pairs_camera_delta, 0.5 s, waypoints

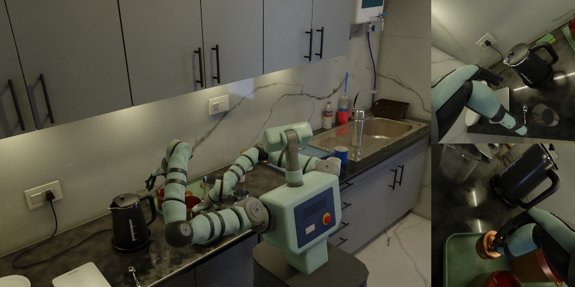R -74 355 1673, 0 92 40, -99 -6 13, 6, tips 13 31 104, 18 50 105, 4 47 105. L -205 175 1431, 5 92 39, 93 11 -36, 81, tips 13 10 103, 18 -89 104, 3 -90 105. Base. Camera 1060, -5 -92 -39

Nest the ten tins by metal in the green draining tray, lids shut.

R: position x=+44 y=-95 z=-9 rotation rx=-0.6 ry=-9.8 rz=-3.9 grip=-6 thumb thumb_x=+1 thumb_y=+13 thumb_z=-4 index index_x=-1 index_y=-9 index_z=-3 middle middle_x=+0 middle_y=-4 middle_z=-1 | L: position x=+1 y=+0 z=+0 | base forward=+0 left=+0 turn_left=+0.0
